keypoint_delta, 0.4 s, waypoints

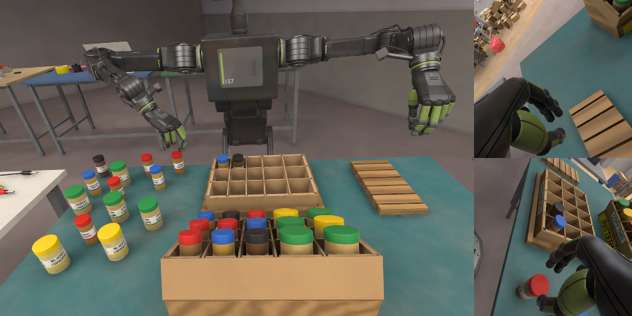R -240 406 783, 0 100 1, 92 0 -38, 40, tips 15 19 125, 24 74 125, 7 74 125, -10 40 66, -22 39 60. L 438 312 617, -1 100 0, 5 0 100, 15, tips 15 -32 124, 24 -62 126, 7 -62 125, -10 -41 66, -21 -39 59. Base. Camera 1317, -4 51 86, 100 7 0

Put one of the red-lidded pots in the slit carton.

R500536501494500502503501498t500499500i500502500m500502500r500500500l500500500 L500500500499500496500500505t500500500i500499500m501500499r500500499l501500500 B500500500
